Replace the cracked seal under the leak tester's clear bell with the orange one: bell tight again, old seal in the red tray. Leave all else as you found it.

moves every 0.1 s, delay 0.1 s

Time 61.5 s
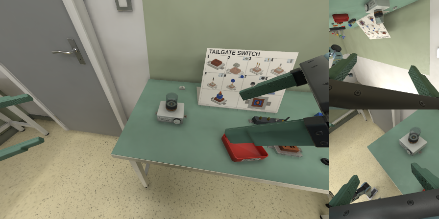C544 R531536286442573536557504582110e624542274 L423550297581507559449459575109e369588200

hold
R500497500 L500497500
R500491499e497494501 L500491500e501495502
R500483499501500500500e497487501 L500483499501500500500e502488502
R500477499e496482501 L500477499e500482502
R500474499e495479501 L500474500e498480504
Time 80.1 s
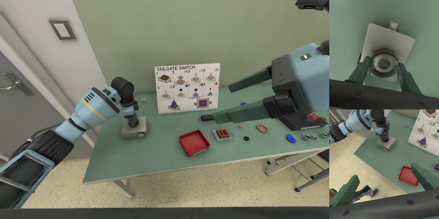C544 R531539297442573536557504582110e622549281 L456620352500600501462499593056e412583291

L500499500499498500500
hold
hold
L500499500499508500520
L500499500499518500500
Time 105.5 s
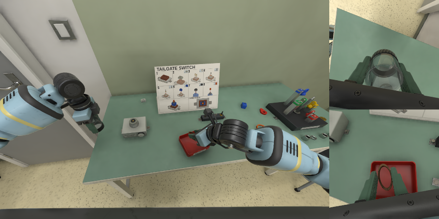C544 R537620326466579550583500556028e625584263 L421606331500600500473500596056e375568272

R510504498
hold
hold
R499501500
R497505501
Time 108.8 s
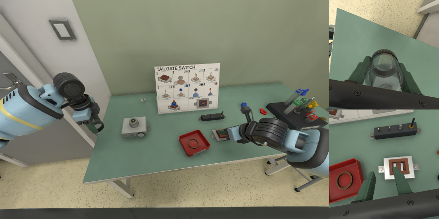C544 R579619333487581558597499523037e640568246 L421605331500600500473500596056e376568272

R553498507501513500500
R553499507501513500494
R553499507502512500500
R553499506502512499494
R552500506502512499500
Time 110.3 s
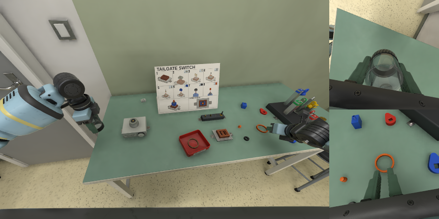C544 R642627341519575563596500472015e645558236 L421605331500600500473500596056e375568272

hold
R501503505
R503507510
R505512518
R507516523
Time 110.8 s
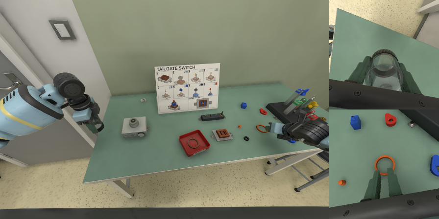C544 R644630346519575563596500472015e643562239 L421605331500600500473500596056e376568272

R506518521
R504517516
R502515508
R501512503
R501509500
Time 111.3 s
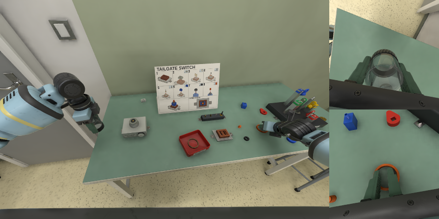C544 R645639353519575563596500472015e639571246 L421605331500600500473500596056e376568272

R500506500500500500514
hold
hold
hold
hold
R499497500
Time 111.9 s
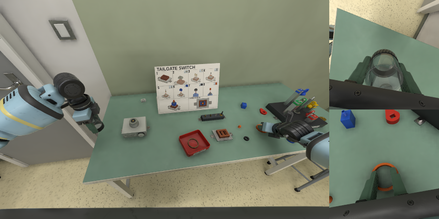C544 R646640353519575563596499472026e639571246 L421606331500600500473500596056e376568272

R499493500
R501486500
R500482500
R500484500
R500489500
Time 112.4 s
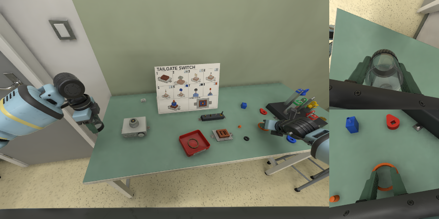C544 R645633353519575563596500472026e640568245 L421605331500600500473500596056e376568272

R500494500
R500498500
hold
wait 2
R497496500
R492489500500499500500
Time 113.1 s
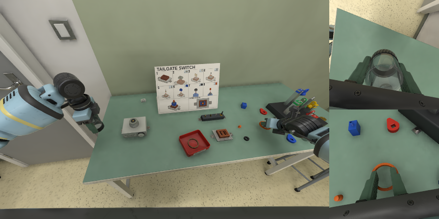C544 R645632353519575563596499472026e641567244 L421605331500600500473500596056e376568272

R485480500499497500500
R477475500499495500500
R467475500498493500500
R458480500497492500500e500494505
R450487500497491500500e498499509
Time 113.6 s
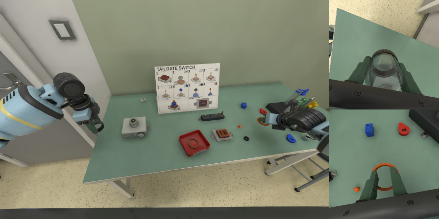C544 R630619353513577563598499482026e641563245 L421605331500600500473500596056e376568272

R446493501497490500500e495506512
R444496500497489501500e493509514
R444495500498489501500e492509515
R444497500498489500500
R444497500498489500500
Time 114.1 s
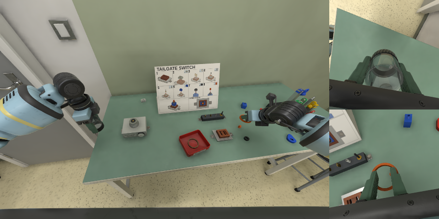C544 R603616353501580561600499500026e638568252 L421605331500600500473500596056e375568272

R444497500498489500500
R444498500498489500500
R444499500499489501500
R444499500499489501500e481510524
R443499500499489500500e478509526
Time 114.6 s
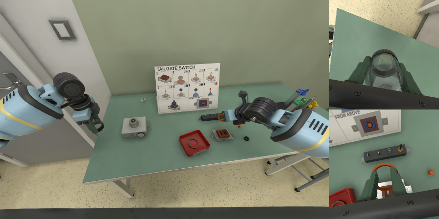C544 R569615352488581557597499522026e628575265 L421605331500600500473500596056e375568272

R444499500499489500500
R444500499499489501500
R444499500500489501500
R444499500500489501500
R444498499500489501500
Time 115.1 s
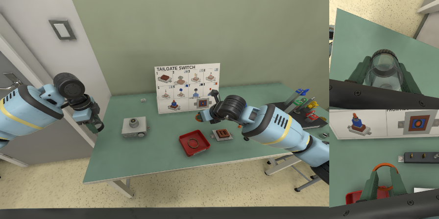C544 R541614352477582553591500540026e613581278 L421606331500600500473500596056e376568272

R444499499501489501500e468504522
R444499500501489501500
R444498500501489501500
R444499499501489501500
R444499499501489502500
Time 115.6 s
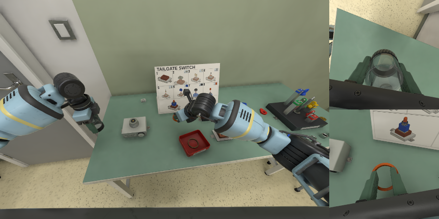C544 R507614352464580547580501560026e594583289 L421606331500600500473500596056e376568272

R444498499501489502500
R445498500502489502500
R445498500502489502500
R446499499502490502500
R449499499502491502500
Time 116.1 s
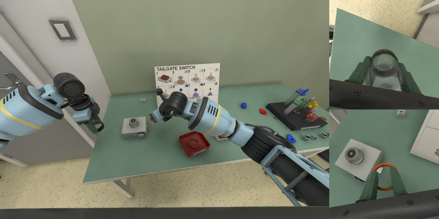C544 R477613352452578541566501575026e572583296 L421606331500600500473500596056e376568272

R455503499502491501500
R461504499502492501500
R469505499502494502500
R476505500502496502500
R485505500501497501500
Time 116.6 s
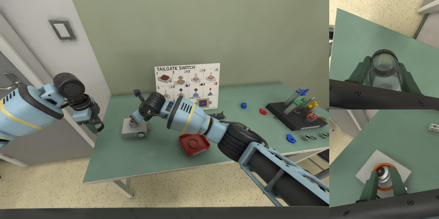C544 R458615351446576537556500583026e556582296 L421606331500600500473500596056e376568272

R491503500
R496501500
hold
hold
R501502500
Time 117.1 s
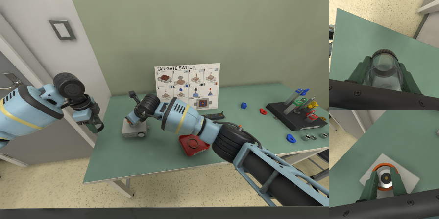C544 R454616351444575536554500584026e553582296 L421606331500600500473500596056e376568272

R501504500
R501506500
R501506500
R501506500
R500504500
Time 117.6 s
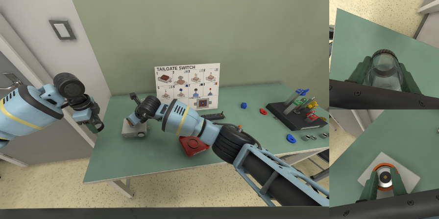C544 R455619351444575536554500584026e554583296 L421606331500600500473500596056e376568272

R500502500
hold
R500500500500500500492
hold
hold
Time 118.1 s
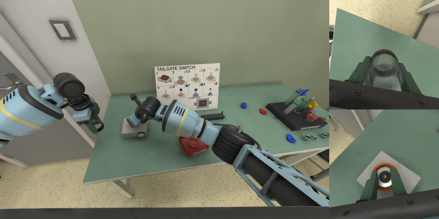C544 R455619351444575536554500584018e554583295 L421606331500600500473500596056e376568272

hold
hold
R500499500
R500498500500500500532
hold
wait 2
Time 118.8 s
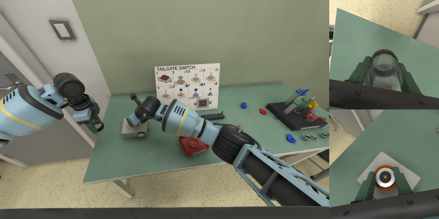C544 R455619351444575536554500584050e554583296 L421606331500600500473500596056e376568272

hold
R500502500
R499504500
R499506500
R499508500
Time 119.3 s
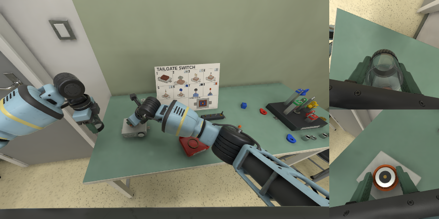C544 R455620351444575536554500584050e553583295 L421606331500600500473500596056e376568272

R500509500
R500513500
R500514500
R500511500
hold
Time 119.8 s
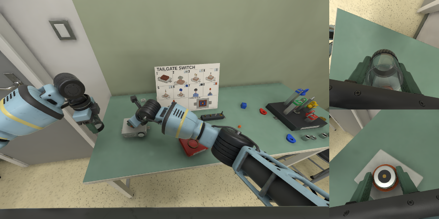C544 R454622352444574536554500584050e553585295 L421606331500600500473500596056e375568273

R500509500
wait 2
R500505500
R500501500
R501492500
R504482500 L501499501
R511475501500502500500 L505500502
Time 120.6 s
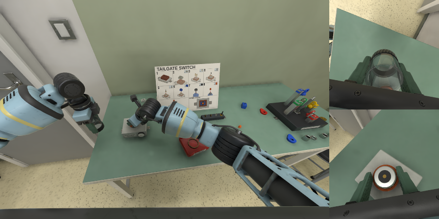C544 R455619351444575536554500584050e554583296 L422605331500600500473500596056e376568272

R520476503500504500500 L510502505500499500500
R530480504500506500500 L519503511500497500500
R538483505500507500500 L528504517500496500500
R543485506500508500500 L536506521500496501500
R544487506500508500500 L540507524500495501500
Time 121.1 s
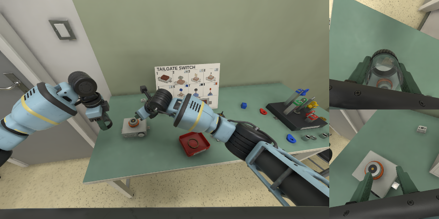C544 R472608354449575542564500577050e569581297 L433607338500600499468500595056e386571281

R544490506500508500500e535496498 L541507524501495500500
R544493506500508500500 L539508523501496500500
R540495505500508500500 L534509520501496500500
R535496504499507500500 L528511516500496500500
R524497503499504500500 L519511511e518500508
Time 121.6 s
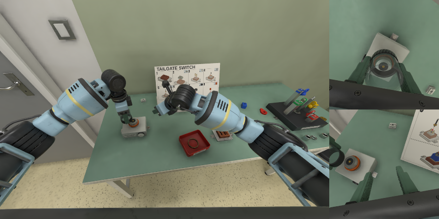C544 R495603356455575549574500567050e586580294 L453612350499600499460501592056e405573293

R514499502500502499500 L511510507501499499500
R506500501 L505508504
R502500500500501500500 L502506501
L500502500
hold
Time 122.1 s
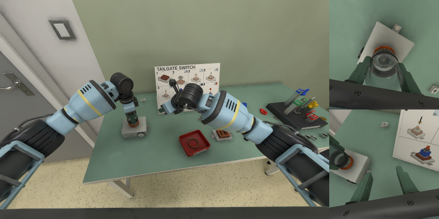C544 R499603357457575550576500565050e589580293 L456616352500600500459500591056e407574294

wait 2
L500502500
L500504500
L500506500
L500507500
L500507499
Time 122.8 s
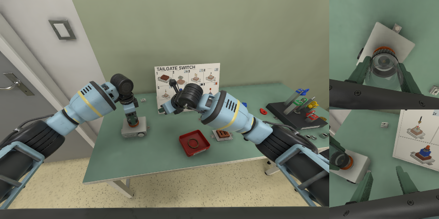C544 R499603357457575550576500565050e589580293 L456618352500600500459500591056e408575293

L500505499500503500500
L500503500499523500500
L500503499499544500500
L500503499499554500500e496492502
L500503499499556500500
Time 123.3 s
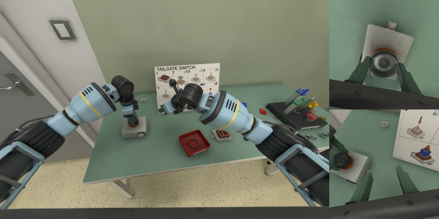C544 R499603357457575550576500565050e589580294 L456619352500600500501500600056e407573294

L499503499499555500500
L499503499499556500500
L499503499499556500500e497492501
L499503499499556500500
L499503499499556500500
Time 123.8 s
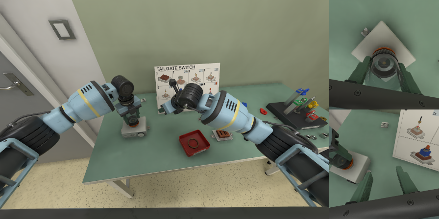C544 R499603357457575550576500565050e589580293 L456619352500600501592500540056e405569294

L499503499499555500500
L499503499499556500500e498493501
L499503499499556500500
L499503499498556500500
L499503499498556500500
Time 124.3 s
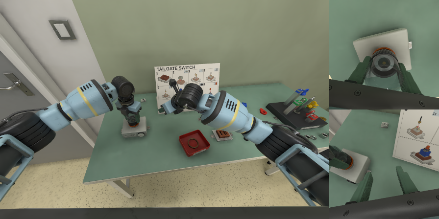C544 R499603357457575550576500565050e589580293 L456619352500600502587501450056e404566295

L499503499499556500500
L499503499499556499500e498494501
L499503499499556500500
L499503499499556500500
L499503499498556500500
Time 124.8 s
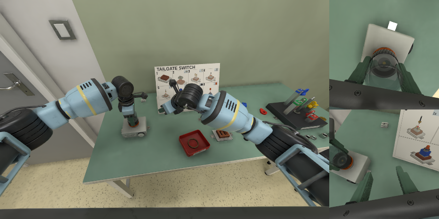C544 R499603357457575550576500565050e589580294 L456619352500600501500501400056e404564295

L499503499498556500500e500495501
L499503499498556500500
L498503499498556500500
L499503499498556500500
L499503499499555500500e501495502
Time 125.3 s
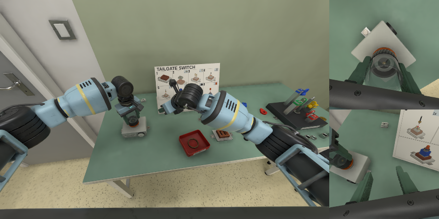C544 R499603357457575550576500565050e589580293 L456619352501600501409501459056e403562296

L499503499499555500500
L499503499499552500500
L499503499499533500500
L499503499499512501500
hold
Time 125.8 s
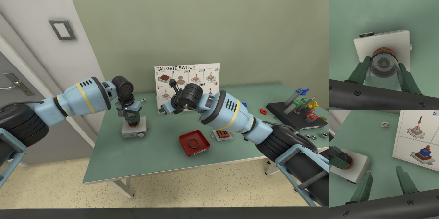C544 R499603357457575550576500565050e589580293 L456619352501600500404500527056e403560296

hold
L499503499499493501520
L499503499499483501500
L499501500500468501500
L500500500500455501500e500500500
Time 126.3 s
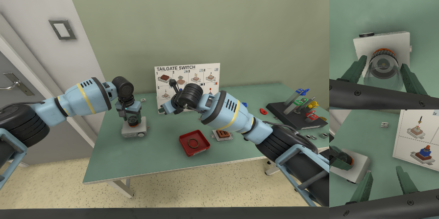C544 R499603357457575550576500565050e589580293 L456620352500600500400500501076e404561296

L500500500500449500500
L500499501500448500500
L500500500500448501500
L501500500500448501500e501502499
L500500500500448501500
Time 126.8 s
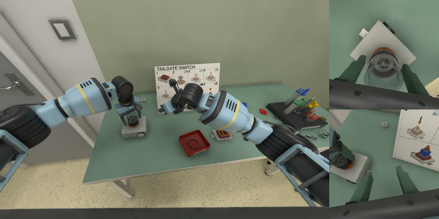C544 R499603357457575550576500565050e589579293 L456620352500600500435500424076e404562296

L500500500500449501500
L500501499500449500500
L500499500501448500500e499502499
L499499500500448501500
L500500500500448501500
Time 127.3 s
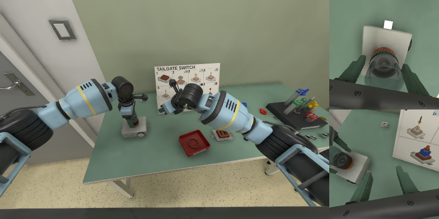C544 R499603357457575550576500565050e589580293 L456620352500600501527500404076e404564295

L501501500500448501500
L500500501500448500500e501503500
L500500500500448500500
L500499500500449501500
L500499500500449501500
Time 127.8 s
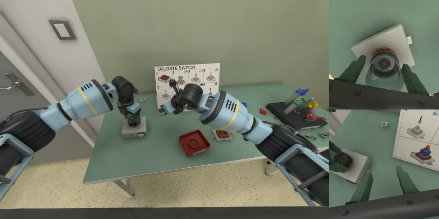C544 R499603357457575550576500565050e589580293 L456620352500600500595500469076e405567295

L500500500501448501500
L500500500501448500500e500504499
L500500500500448500500
L500499500500448500500
L501500500500448501500
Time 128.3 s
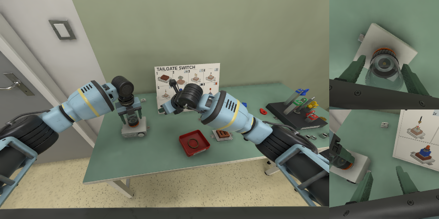C544 R499603357457575550576500565050e589580293 L456619352500600500579500561076e406570294

L500500500500449501500e502504500
L500500500500449500500
L500499500501448500500
L500500500500451501460
L500501500500468501460
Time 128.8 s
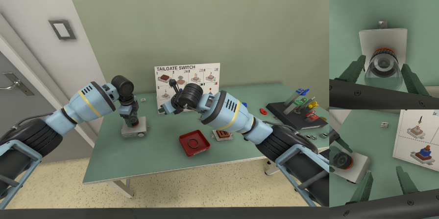C544 R499603357457575550576500565050e589580293 L456619352500600500494500600076e407574294

L500500500500491500460
L500500500500520500460e497494501
L500500500500543499490
L500500500500553499490
L500500500500555499490
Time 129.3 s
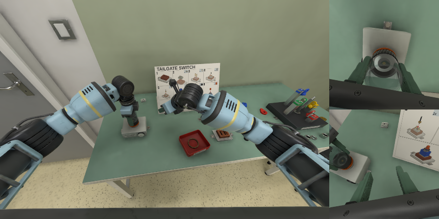C544 R499603357457575550576500565050e589580293 L456619352500600500517500599056e406572294

L500500500500556500500e497491502
L500500500500556500500
L500500500500555499500
L500500500499555499500
L500500500500555499500e498492501
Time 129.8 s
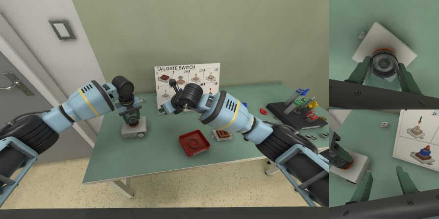C544 R499603357457575550576500565050e589580293 L456619352500600500594500535056e405568295

L500500499500555499500
L500500499500555499500
L500500499499556499500
L499500499499555499500
L499500499499555499500e497493501
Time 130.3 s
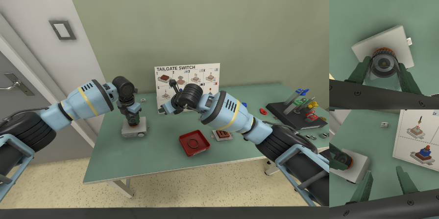C544 R499603357457575550576500565050e589580293 L456620352499600501577501436056e405566295

L499500500499555499500
L499500500499556499500
L499500500498555499500
L499500500498555499500
L499500500498555500500e500493502
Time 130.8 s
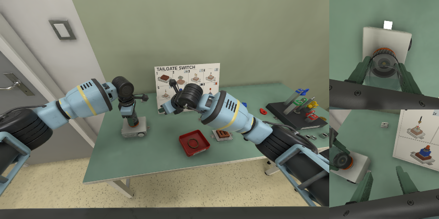C544 R499603357457575550576500565050e589580293 L457620352500600501484501401056e404564295

L499500500499555500500
L499500500499555500500
L499500500499555500500
L499500500499556500500e502494501
L499500500500555500500
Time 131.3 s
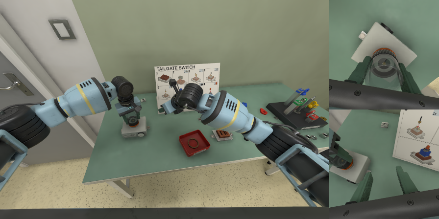C544 R499603357457575550576500565050e589580293 L456620352501600500403501474056e404561296

L499500500500555500500
L499500500500551500500
L499500500500532500500
L500500500500512500500
hold
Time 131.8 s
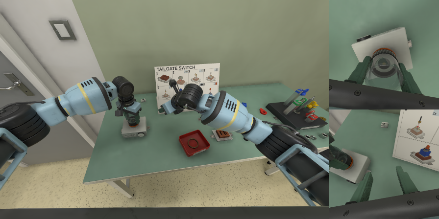C544 R499603357457575550576500565050e589580293 L456620352500600500409500542056e404560296

hold
L499500500500492500519
L499500500500482500500e499498501
L500500500500467500500
L501500500500454500500
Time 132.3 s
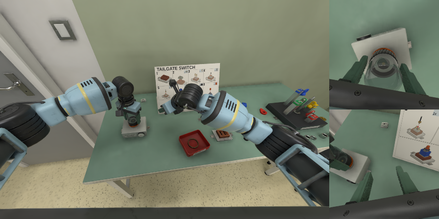C544 R499603357457575550576500565050e589580293 L456620352500600500401500516075e404560296

L501499500500448501500
L500500500500446501500e501502500
L500501500500446500500
L500500500500447500500
L500500500500447501500
